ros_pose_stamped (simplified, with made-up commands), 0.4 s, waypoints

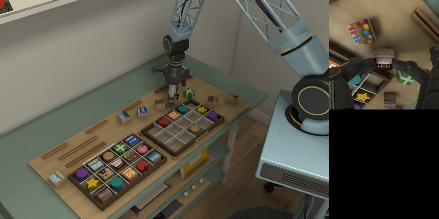R 612 -257 48, 1 -4 -100, 22 -98 4, 34, tips 0 -30 158, 30 104 172, 0 27 160, -30 104 172. Base. Camera 170 917 987, 30 -72 -63, -92 -40 2
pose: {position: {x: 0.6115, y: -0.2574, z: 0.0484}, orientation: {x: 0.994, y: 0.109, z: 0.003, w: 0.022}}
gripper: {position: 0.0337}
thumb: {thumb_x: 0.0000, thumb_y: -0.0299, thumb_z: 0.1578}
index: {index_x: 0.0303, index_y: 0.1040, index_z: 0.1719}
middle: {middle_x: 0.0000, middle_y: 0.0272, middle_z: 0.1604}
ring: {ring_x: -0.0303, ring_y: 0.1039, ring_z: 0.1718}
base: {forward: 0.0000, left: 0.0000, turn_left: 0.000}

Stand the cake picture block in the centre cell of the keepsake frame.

pose: {position: {x: 0.6060, y: -0.2502, z: 0.0782}, orientation: {x: 0.988, y: 0.153, z: 0.000, w: 0.020}}
gripper: {position: 0.0191}
thumb: {thumb_x: 0.0000, thumb_y: -0.0272, thumb_z: 0.1566}
index: {index_x: 0.0303, index_y: 0.1106, index_z: 0.1676}
middle: {middle_x: 0.0000, middle_y: 0.0233, middle_z: 0.1588}
ring: {ring_x: -0.0303, ring_y: 0.1113, ring_z: 0.1669}
base: {forward: 0.0002, left: 0.0000, turn_left: 0.000}
